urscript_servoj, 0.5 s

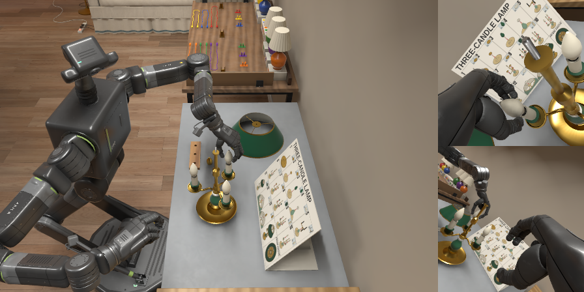R joints 119 112 -105 111 153 -62 -70, 332 -374 340, 35 54 -76, 41 64 65, 49, tips 15 15 124, 24 79 125, 6 78 125, -10 40 66, -22 39 60. L joints 95 33 -88 112 57 -79 71, 492 57 241, 0 0 -100, -98 19 0, 33, tips 15 -23 124, 24 -71 126, 6 -71 125, -10 -42 59, -22 -40 54. Torso joints 259. Base. Camera 612 -890 1197, -12 72 -69, 99 16 0
servoj([2.0743, 1.9576, -1.8361, 1.9453, 2.6741, -1.0752, -1.2230]) # right
rq_move(125) # right
set_thumb([0.015, 0.015, 0.124]) # right
set_index([0.024, 0.079, 0.125]) # right
set_middle([0.006, 0.078, 0.125]) # right
set_ring([-0.010, 0.040, 0.066]) # right
set_little([-0.022, 0.039, 0.060]) # right
servoj([1.6607, 0.5804, -1.5340, 1.9561, 1.0030, -1.3721, 1.2363]) # left
rq_move(168) # left
set_thumb([0.015, -0.023, 0.124]) # left
set_index([0.024, -0.071, 0.126]) # left
set_middle([0.006, -0.071, 0.125]) # left
set_ring([-0.010, -0.042, 0.059]) # left
set_little([-0.022, -0.040, 0.054]) # left
set_torso([0.259])
set_base([0.000, 0.000, 0.0000])

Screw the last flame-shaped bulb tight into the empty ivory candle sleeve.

servoj([2.0733, 1.9577, -1.8350, 1.9499, 2.6723, -1.0715, -1.2206]) # right
set_index([0.024, 0.078, 0.125]) # right
set_little([-0.021, 0.039, 0.060]) # right
servoj([1.7412, 0.3193, -1.6273, 1.7820, 1.0889, -1.8371, 2.0274]) # left
rq_move(166) # left
set_thumb([0.015, -0.022, 0.124]) # left
set_index([0.024, -0.070, 0.125]) # left
set_ring([-0.010, -0.041, 0.065]) # left
set_little([-0.021, -0.039, 0.060]) # left
